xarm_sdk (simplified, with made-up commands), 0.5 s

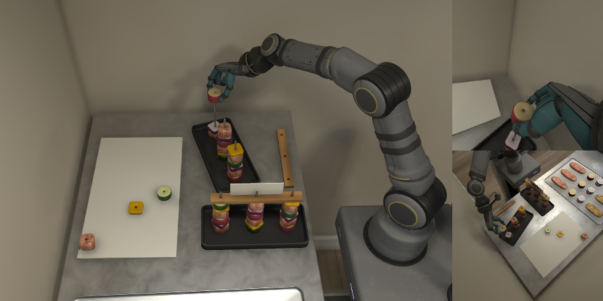R 479 -374 170, 40 30 -87, 60 -80 0, 22, tips 13 15 104, 13 62 106, 6 38 53. Base. Camera 492 614 1055, -3 -66 -75, -100 3 1
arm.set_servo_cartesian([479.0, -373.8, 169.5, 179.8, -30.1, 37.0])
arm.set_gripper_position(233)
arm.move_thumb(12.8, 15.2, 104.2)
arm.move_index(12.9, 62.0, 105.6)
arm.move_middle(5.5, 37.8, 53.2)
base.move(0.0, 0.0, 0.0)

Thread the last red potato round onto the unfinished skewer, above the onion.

arm.set_servo_cartesian([478.6, -373.9, 164.3, 179.8, -30.0, 37.0])
arm.set_gripper_position(73)
arm.move_thumb(13.8, 29.3, 101.4)
arm.move_index(14.5, 47.0, 102.5)
base.move(0.0, 0.2, 0.0)
